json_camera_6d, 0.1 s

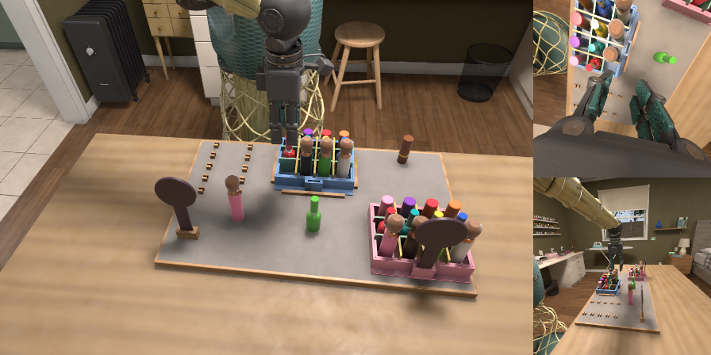R 38 -98 746, 5 69 73, -14 73 -67, 40. Camera 679, -5 -69 -72
{"arm": {"position": [0.038, -0.098, 0.746], "rotation": [0.989, 0.064, -0.133, -0.138, 0.725, -0.675], "gripper": 0.040}}

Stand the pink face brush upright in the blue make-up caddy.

{"arm": {"position": [-0.011, -0.074, 0.723], "rotation": [0.989, 0.066, -0.132, -0.138, 0.725, -0.674], "gripper": 0.040}}
